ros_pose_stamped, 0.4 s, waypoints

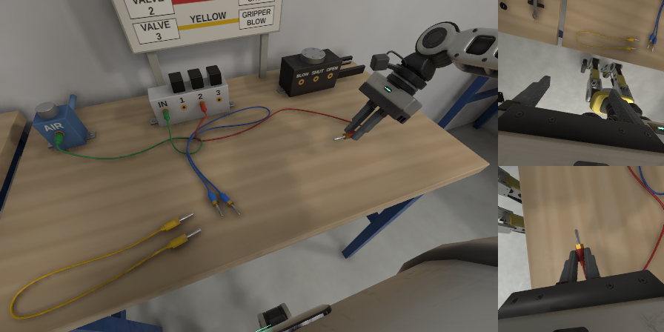R 392 -389 73, -1 54 -84, 100 0 -1, 14. L 199 277 351, 0 0 -100, 0 -100 0, 110. Base. Head -20 52. Camera 111 -26 434, 58 -21 -78, -34 -94 0
right_pose: {position: {x: 0.3923, y: -0.3889, z: 0.0726}, orientation: {x: -0.678, y: -0.678, z: -0.198, w: 0.203}}
right_gripper: {position: 0.0137}
left_pose: {position: {x: 0.1992, y: 0.2773, z: 0.3510}, orientation: {x: -1.000, y: 0.000, z: 0.000, w: 0.000}}
left_gripper: {position: 0.1100}
base: {forward: 0.0000, left: 0.0000, turn_left: 0.000}
head: {pan: -0.350, tilt: 0.900}

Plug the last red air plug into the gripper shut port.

right_pose: {position: {x: 0.4399, y: -0.4005, z: 0.0756}, orientation: {x: -0.825, y: -0.490, z: -0.242, w: 0.145}}
right_gripper: {position: 0.0000}
left_pose: {position: {x: 0.1990, y: 0.2774, z: 0.3511}, orientation: {x: -1.000, y: 0.000, z: 0.000, w: 0.000}}
